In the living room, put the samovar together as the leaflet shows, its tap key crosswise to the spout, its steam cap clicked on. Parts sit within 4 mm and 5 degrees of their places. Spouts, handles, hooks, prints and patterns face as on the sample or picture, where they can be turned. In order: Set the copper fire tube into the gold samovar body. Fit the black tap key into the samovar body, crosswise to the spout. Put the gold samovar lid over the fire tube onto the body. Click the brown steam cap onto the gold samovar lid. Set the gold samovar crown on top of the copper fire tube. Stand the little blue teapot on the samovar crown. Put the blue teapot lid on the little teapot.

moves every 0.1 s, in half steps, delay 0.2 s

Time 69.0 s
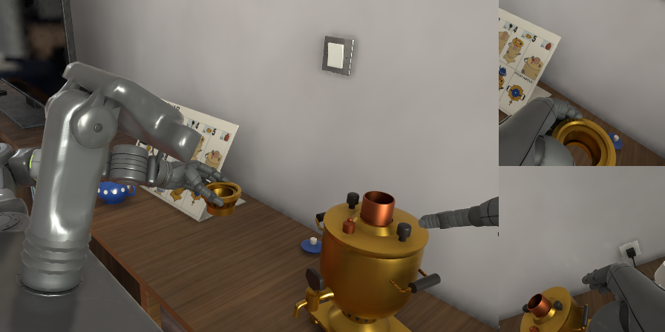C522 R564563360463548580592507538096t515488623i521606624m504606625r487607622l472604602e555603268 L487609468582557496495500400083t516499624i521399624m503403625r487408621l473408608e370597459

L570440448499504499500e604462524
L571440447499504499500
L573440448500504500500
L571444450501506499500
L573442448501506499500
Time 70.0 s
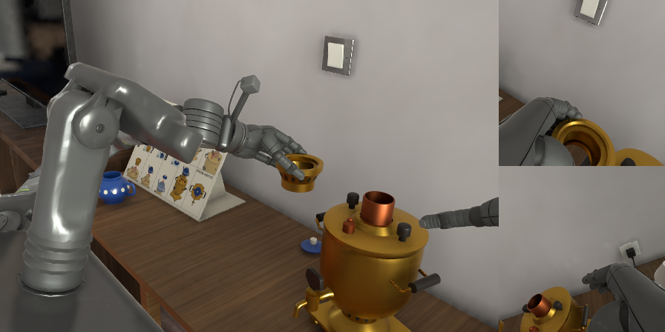C522 R564563360463548580592507538096t515488623i521606624m504606625r487607622l472604602e555603267 L526580441581557489487500401083t515499624i521399625m503403625r487408621l473408608e423576464

L574466450499506499500e577476461
L568476455500508497500e565484464
L561486460501506499500
L553496468500506500500
L543502472
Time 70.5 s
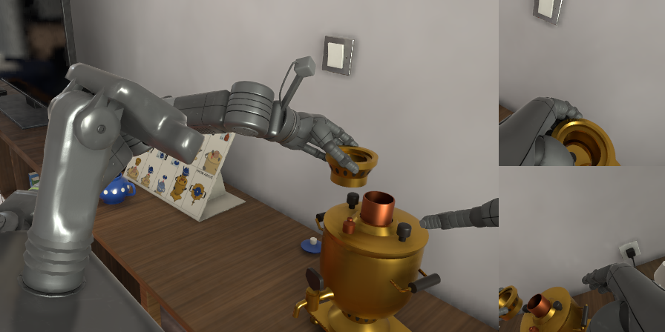C522 R564563360463548580592507538096t515488623i521606624m504606625r487607622l472604602e555603268 L547571427581557484480500402083t515499624i521399625m503403625r487408621l473408608e443569455

L527512482500504497500t503471499m502508500
L516516487
L506510494
L499502499
hold
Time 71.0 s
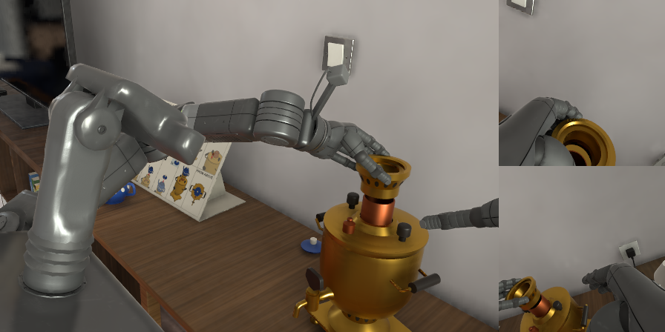C522 R564563360463548580592507538096t515488623i521606624m504606625r487607622l472604602e556604268 L558573421580557481477500403083t515499624i521399624m503403625r487408621l473408608e452570450

hold
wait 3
L494496503
hold
hold
L497498500
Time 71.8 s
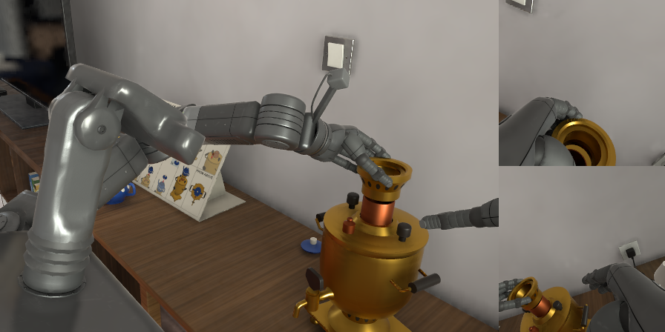C522 R564563360463548580592507538096t515488623i521606624m504606625r487607622l472604602e556604268 L558573421580556481477500403083t516499624i521399624m503403625r487408621l473408608e453570450

L497498500499500501500
L499500501
L499504501501502501500
L497510500501502501500t501471498m503508500
L497512500
L497514500e500500500
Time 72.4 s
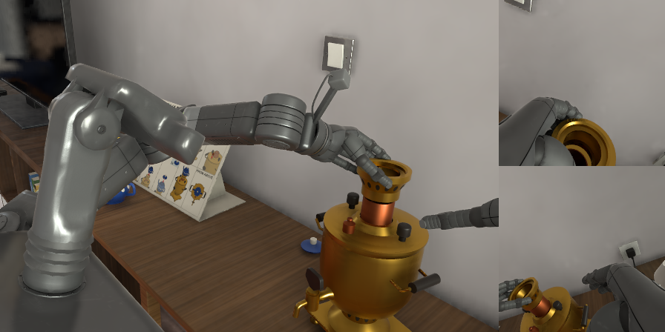C522 R564563360463548580592507538096t515488623i521606624m504606625r487607622l472604602e556604268 L558575421579557480476500403083t516499624i521399624m503403625r487408621l473408608e453571450

L497514500e499502501
L496512499
L496512499
L497506500
hold
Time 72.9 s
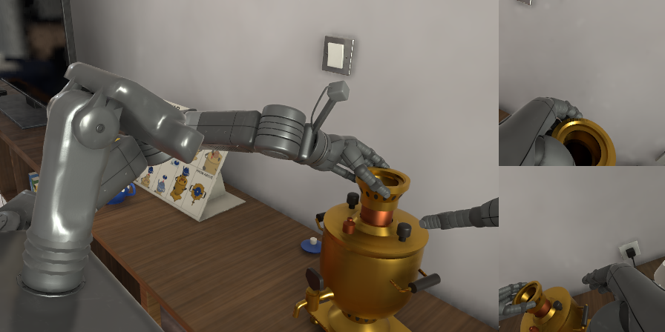C522 R564563360463548580592507538096t515488623i521606624m504606625r487607622l472604602e555603267 L558579420579558480476500403083t515499624i521399624m504402625r487408621l473408608e452572451

hold
L496498501t501479500i498516502m501506500
Lt500493500i499505501m500502500l500499500
Lt500501500i500499500m500499500r500499500
Lt500501500i500499500m500499500r500498500
Lt500501500i500499500m501498500r500497500l500498499
Lt500501500i500498500m501497500r500497500l500497499
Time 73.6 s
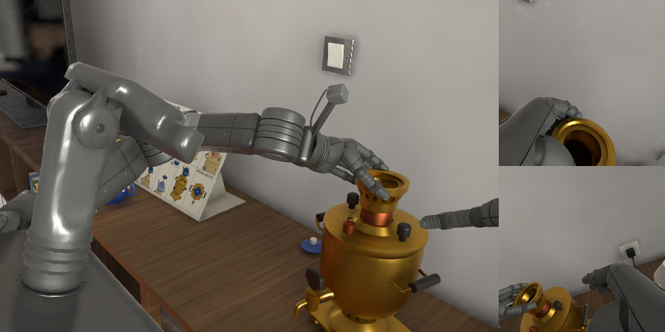C522 R564563360463548580592507538096t515488623i521606624m504606625r487607622l472604602e555603267 L558580421579558480476500403087t515501624i522397624m504401625r487407621l473407608e452573451

Lt500506500i500497500m501494500r500493500l500494497
Lt500510499i499497499m500493500r500492500l500491495
Li499499500m500496500r500493500
Lt500503500i499501501r500496500l499494497
L490492501m500502500
L474480505i500501500
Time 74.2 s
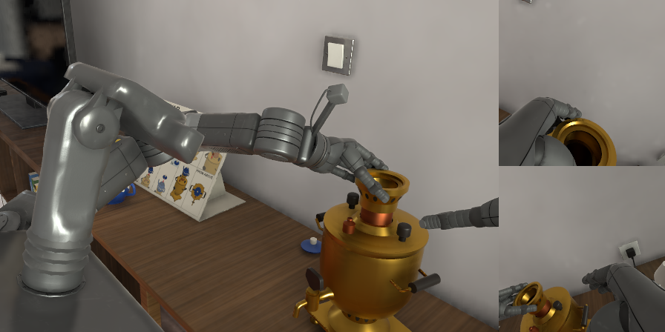C522 R564563360463548580592507538096t515488623i521606624m504606625r487607622l472604602e555603267 L558580421579558480476500403096t515511623i521394624m504394625r487396621l473400605e452573451

L455468511501500501500i500501501
L436460521501500504500
L423464533503500509500e445482524
L417486550503500514500e432492530
L415506561504500516500e425502535
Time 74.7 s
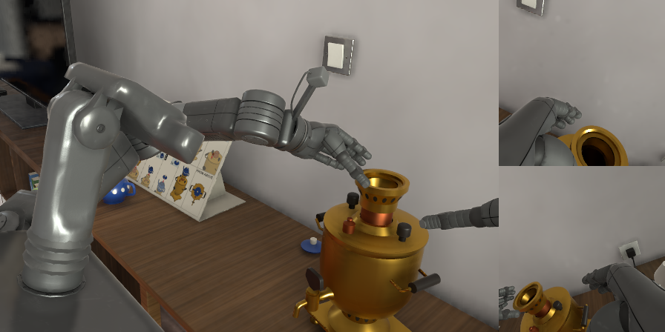C522 R564563360463548580592507538096t515488623i521606624m504606625r487607622l472604602e555603267 L548573424578559481476500403096t515511624i521395624m504396625r487395621l472398604e446570454

L416514568504498516500e420512533
L416516571503498514500e418518530
L419518571503500514500e418524527
L420518573504500513500e415526522
L420518573503500511500e415526516
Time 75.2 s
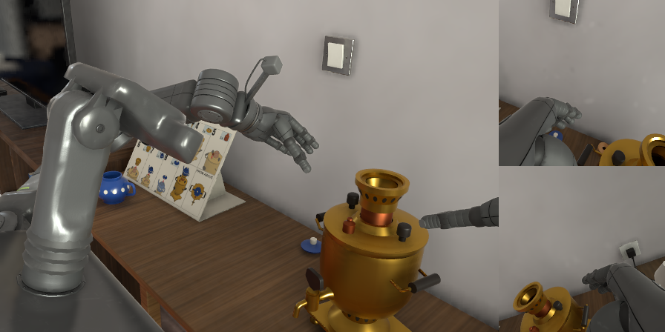C522 R564563360463548580592507538096t515488623i521606624m504606625r487607622l472604602e555603268 L526576441570569483477500403096t515511624i521396625m504396625r487395621l472398604e426571462

L420516573501500510500
L422520571503500511500
L423520573503500511500
L422522571501498510500
L420522573503498509500
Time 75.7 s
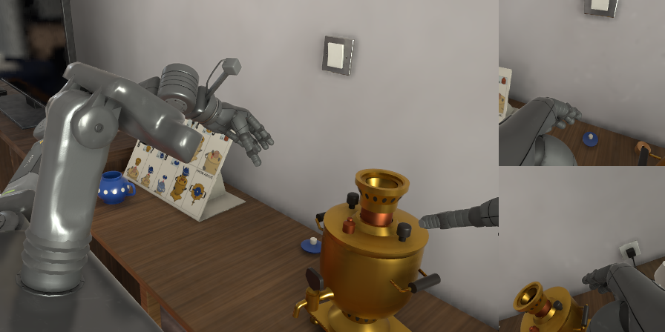C522 R564563360463548580592507538096t515488623i521606624m504606625r487607622l472604602e555603267 L505582460562577485477500403096t515511624i521396625m504396625r487395621l472398604e403579466

L422522571503500509500e427524488
L423522573503500509500e431522484
L421524574503500509500e434522481
L422524571501500510500
L420526570501498510500
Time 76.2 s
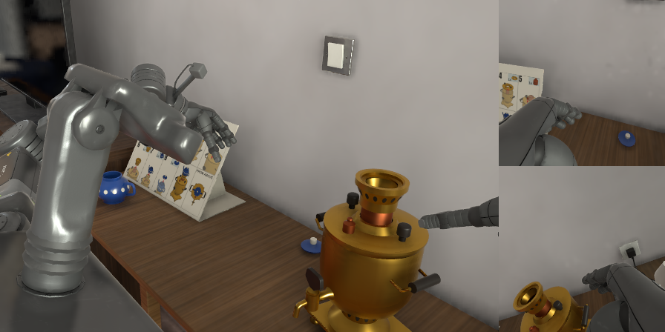C522 R564563360463548580592507538096t515488623i521606624m504606625r487607622l472604602e556604268 L484588480556582487477500403096t515511624i521396625m504396625r487395621l472398604e383586464

L424528569503498509500
L422528571503500509500
L422528571503500509500
L423530567503500509500
L423532567503498509500
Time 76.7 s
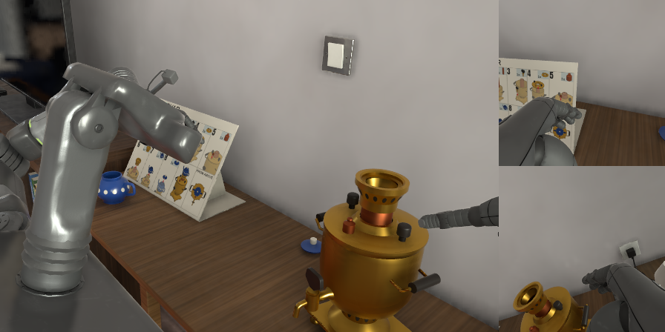C522 R564563360463548580592507538096t515488623i521606624m504606625r487607622l472604602e555604268 L463596499549586488477500403096t515511624i521396625m504396625r487395621l472398604e369592458

L423532567503498509500
L423534567503500509500
L424536566503500509500
L422536566501500507500
L423538564501500507500
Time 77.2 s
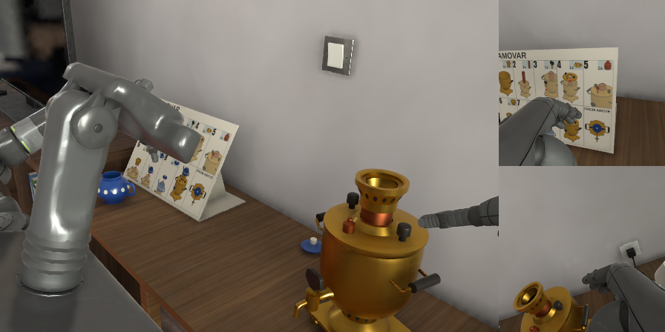C522 R564562360463548580592507538096t515488623i521606624m504606625r487607622l472604602e555604268 L443606517542590490477500403096t515511624i521396625m504396625r487395621l472398604e361595453

L424540563503498509500
L424542560503498509500
L423542561503500509500
L423544561503500509500
L427546560503500509500
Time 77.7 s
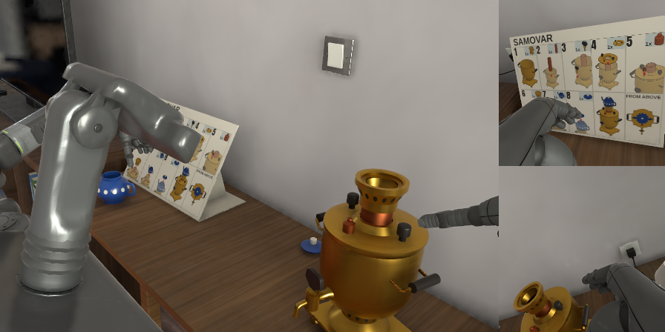C522 R564562360463548580592507538096t515488623i521606624m504606625r487607622l472604602e555604268 L423617535536593491478499403096t515511624i521396625m504396625r487395621l472398604e359596452

L429548556504500507500
L433548552504498507500
L439546546503498509500
L450540538503500509500e530500519
L457538531503500509500e530498516
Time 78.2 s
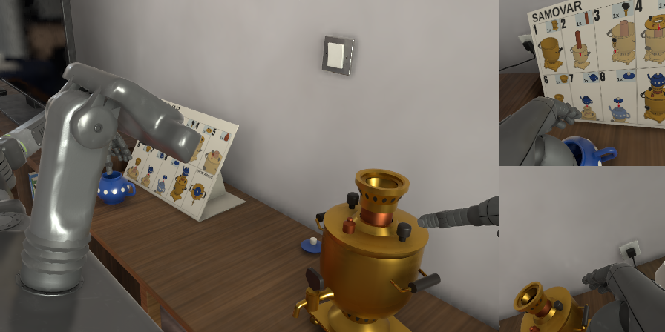C522 R564562360463548580592507538096t515488623i521606624m504606625r487607622l472604602e555604268 L403631550530595493478500402096t515510624i521396625m504396625r487395621l472398604e363597455

L467530524
L479528515503500506500
L489522508503500506500
L496510501
L499500499
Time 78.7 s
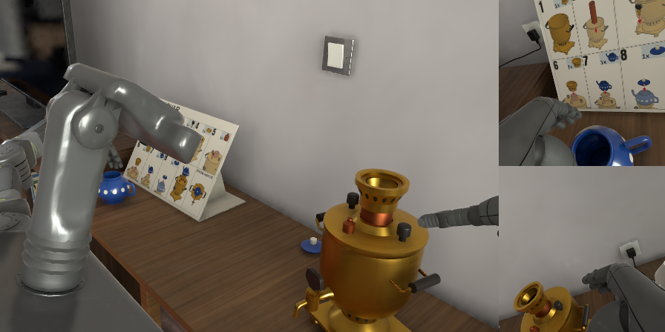C522 R564562360463548580592507538096t515488623i521606624m504606625r487607622l472604602e556604268 L394641558524597494477500403096t515511624i521396625m504396625r487395621l472398604e371597459

hold
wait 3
L503496494
L504494493
hold
hold
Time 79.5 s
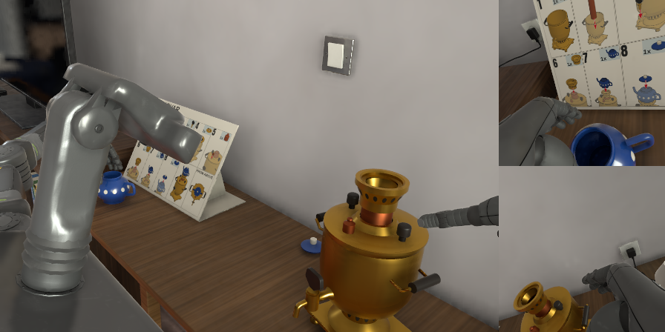C522 R564563360463548580592507538096t515488623i521606624m504606625r487607622l472604602e556604268 L394642558523597495478500403096t515511624i521396625m504396625r487395621l472398604e371598460

hold
Lt500501500i500499500
Lt500507497i500492496m500495498r500498499l500498499
Lt500516492i500482490m500486493r500490496l499494496
Lt501521486i500479485m500483489r500482490l498487491
Lt500518487i500482487m500484489r500481487l498484487
Lt499511491i500489490m500488491r501488491l498484486
Lt497504496i500495495m500491494r500491493
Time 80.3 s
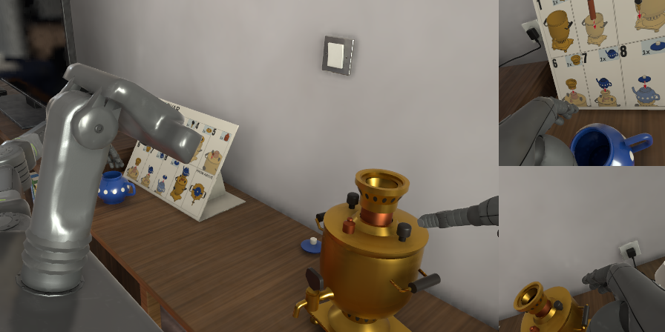C522 R564562360463548580592507538096t515488623i521606624m504606625r487607622l472604602e556604268 L394641557523597495478500403096t516526616i521380617m504383619r487385617l472393600e371598459

Lt497501498m500495496r500495496l500495495
Ll499496495
L501506499t502495504i500509507m500508506r500507506l502507507
L504522499t502489509i500514511m500513510r500512510l502510510
L509534497500498500500t502489509i500514510m500512509r500512509
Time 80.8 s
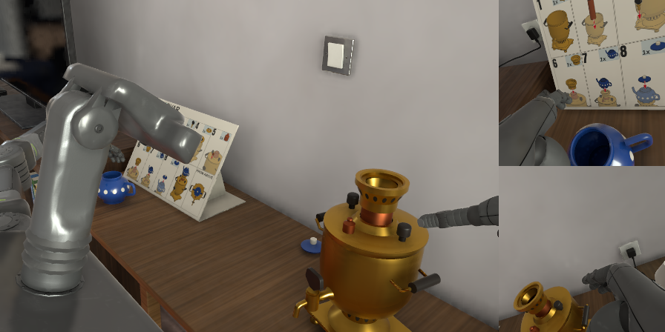C522 R564562360463548580592507538096t515488623i521606624m504606625r487607622l472604602e556604268 L394641557523597495478500403096t513536607i521370607m504369608r487370605l470377586e371598459

L509538497t501491507i500513509m500512509r500513508l500510508
L507534496t501494503i500513507m500512507r500512507l500511508
L507526496t500496502i500514506m500513506r500511506l500510506
L506516497t500496502i500514503m500513503r500511503l501509505
Lt500494503m500511501r500511501l500507504
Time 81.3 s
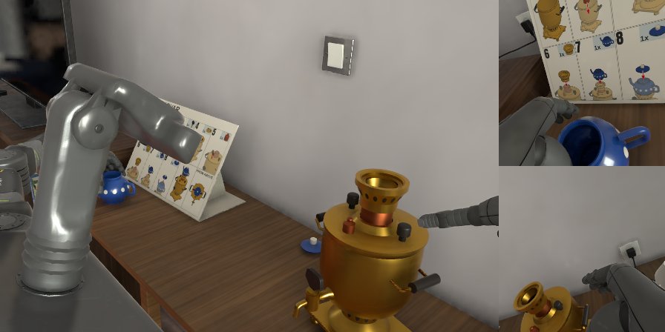C522 R564563360463548580592507538096t515488623i521606624m504606625r487607622l472604602e556604268 L396650557523597495479500402096t515522618i521390622m504388623r488388619l472393600e371600459

L500498497t500492504i501500500m500512500r500512500l500503502
Lt500496502i500502500m500501500r500509500l500503502
Lt500492502i500510501m500502500l501505502
Lt499481503i499516501m500506500
Lt499474504i499518501m500510500r500504500
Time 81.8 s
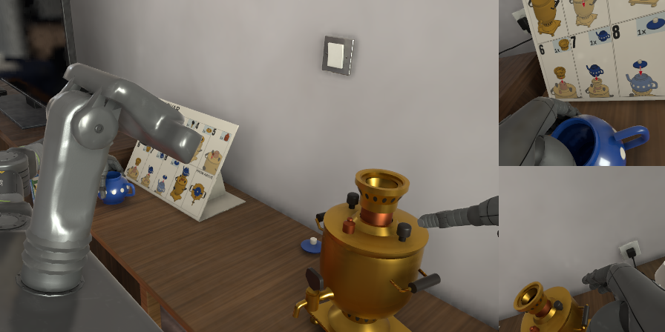C522 R564562360463548580592507538096t515488623i521606624m504606625r487607622l472604602e556604268 L397653557524597495479500402096t516517621i521401625m504402625r488406622l472402606e371601459

hold
Lt497477503i500520502r500506500
Lm501511500
Lt496478502
hold
hold
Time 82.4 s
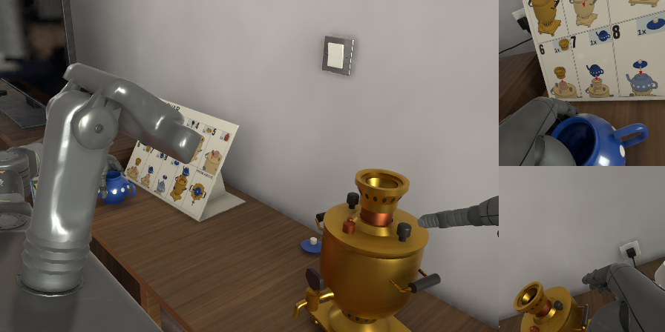C522 R564562360463548580592507538096t515488623i521606624m504606625r487607622l472604602e556604268 L397652557523597494479500402096t517513622i521401625m504401625r487406621l473407608e371601459

Lt495480502i499521502r501507501
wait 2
L503478494500502500500t494480502i499522502r501506501
L510458490500504500500
L529442475501506499500
L547436457501506499500
L561434445501506499500
L567436443500506500500
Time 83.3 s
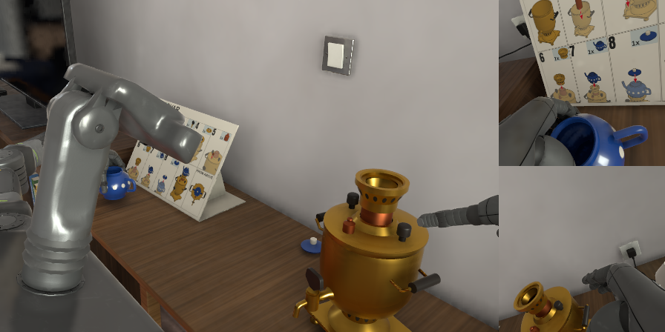C522 R564562360463548580592507538096t515488623i521606624m504606625r487607622l472604602e556604268 L400646555523597494476499403096t515513622i521401625m504400625r488405622l473407608e368599458

L573438440500508500500t496481502r501506500
L573438440500508500500
L571440438500506500500
L571442438499506499500
L571442438499508499500
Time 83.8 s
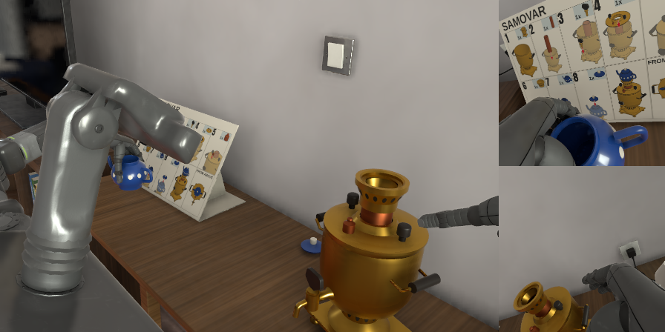C522 R564563360463548580592507538096t515488623i521606624m504606625r487607622l472604602e556604268 L417631540523597493470500405096t515513622i522401625m504400625r488405621l473407608e361597453

L571440438500508500500t497482502r500507501
L571442438500506500500
L571444438499506499500
L573444437499506499500e527486519
L573444437500506500500e532482522
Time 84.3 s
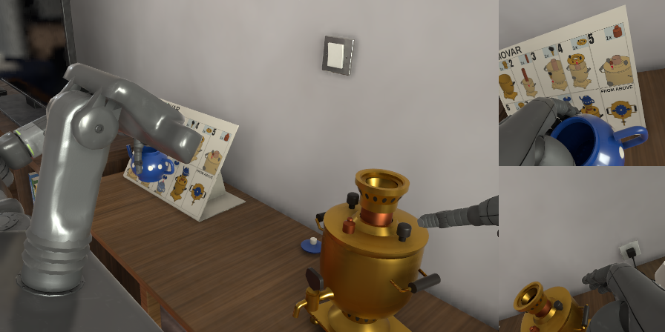C522 R564562360463548580592507538096t515488623i521606624m504606625r487607622l472604602e556604268 L436616525522597492465500406096t515513622i522401625m504400625r487405622l473407608e362596454

L573444437500508500500e539478523
L574448436499508501500t497483502m501513501r501506501
L574446439500506500500
L574446436500506500500
L574446436500508500500
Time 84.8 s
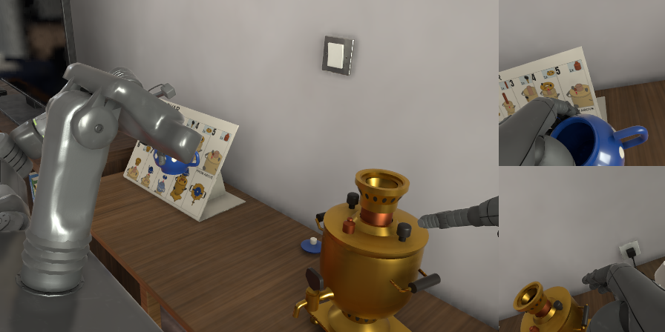C522 R564563360463548580592507538096t515488623i521606624m504606625r487607622l472604602e555604268 L456603508522597490460500409096t515513622i521401625m504401625r487405622l473407608e371592459

L573450437500508500500e556468518
L574450436500508500500
L573450437500508500500
L574450436499508499500t498484502r500505500
L574452436499506499500
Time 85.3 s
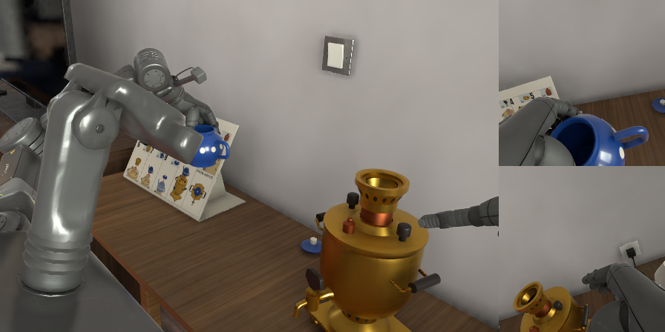C522 R564563360463548580592507538096t515488623i521606624m504606625r487607622l472604602e555604268 L476590492521597489454500411096t514513622i522401625m504401626r488405622l473407608e387584464

L574454436500506500500e574460498
L574454436500508500500e575458494
L574454436500508500500e576462489
L573456434500508500500e579460484
L576458434500508500500e579462478
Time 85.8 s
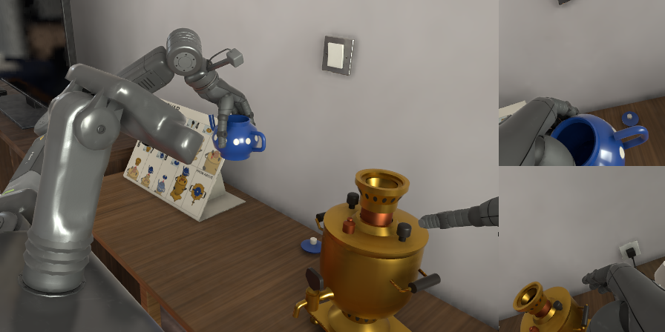C522 R564563360463548580592507538096t515488623i521606624m504606625r487607622l472604602e555604268 L496579475520597487448499415096t515513622i522401625m504401626r487405622l473407608e406574465

L576458434501510499500e578464474
L576462434501510499500t498484502i498522501r501506500e577468470
L576462434499510499500e578466463
L576466434499510499500e580470458
L576468434500510500500e578470451
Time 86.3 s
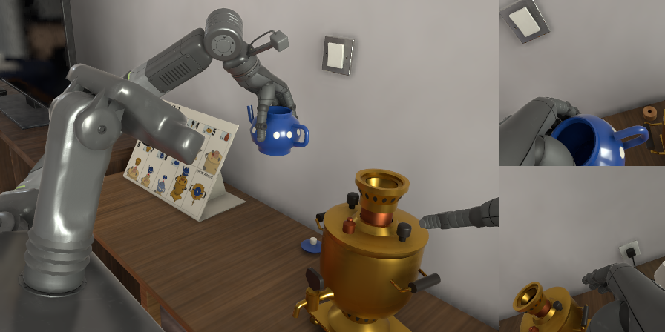C522 R564563360463548580592507538096t515488623i521606624m504606625r487607622l472604602e556604268 L516568458519597486441500419096t515513622i521401625m504401626r488405622l473407608e427564459

L577470433501510499500e575472446
L577474433501510499500e574478441
L576480434499512499500e571482438
L573484434499512499500
L566492441501512499500
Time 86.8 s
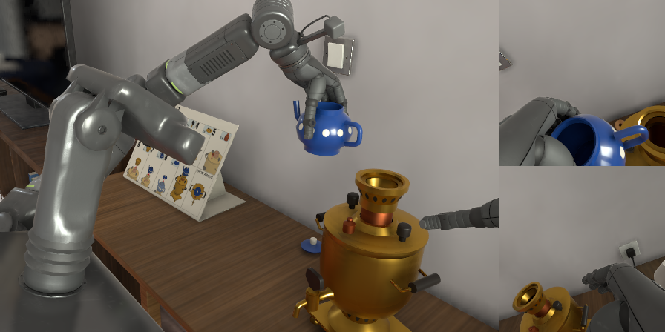C522 R564563360463548580592507538096t515488623i521606624m504606625r487607622l472604602e556604268 L538561440517597484434499425096t516514622i521402625m504401626r488406622l473407608e447557446

L558498448501512499500
L548504458499512499500
L537512466499510499500
L524516476501510499500
L513518485501508499500
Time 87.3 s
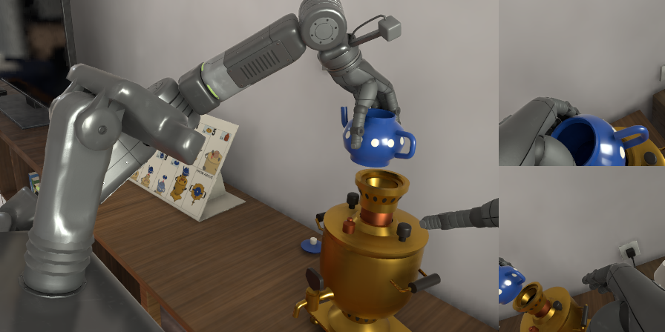C522 R564563360463548580592507538096t515488623i521606624m504606625r487607622l472604602e556604268 L555561425515597481426499433096t516514622i521402625m504401626r488406622l473407608e463555430

L504512493
hold
hold
hold
hold
